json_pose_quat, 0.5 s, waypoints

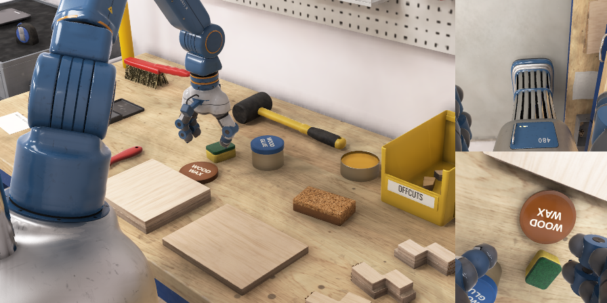R 231 -586 1003, 2 0 -100, 96 28 2, 62, tips 0 -42 115, 16 43 117, -15 41 117. L 515 -7 1238, 0 0 -100, 0 -100 0, 115, tips 0 72 116, 15 -71 117, -15 -71 117. Camera -808 265 1656, 67 -58 -46, -68 -73 -6
{"right": {"position": [0.231, -0.586, 1.003], "rotation": [0.007, 0.601, 0.799, 0.005], "gripper": 0.062, "thumb": [0.000, -0.042, 0.115], "index": [0.016, 0.043, 0.117], "middle": [-0.015, 0.041, 0.117]}, "left": {"position": [0.515, -0.007, 1.238], "rotation": [0.000, -1.000, 0.000, -0.001], "gripper": 0.115, "thumb": [0.000, 0.072, 0.116], "index": [0.015, -0.071, 0.117], "middle": [-0.015, -0.071, 0.117]}}

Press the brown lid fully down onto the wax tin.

{"right": {"position": [0.238, -0.581, 0.994], "rotation": [0.006, 0.637, 0.771, 0.005], "gripper": 0.066, "thumb": [0.000, -0.047, 0.115], "index": [0.016, 0.046, 0.117], "middle": [-0.015, 0.045, 0.117]}, "left": {"position": [0.517, -0.007, 1.237]}}
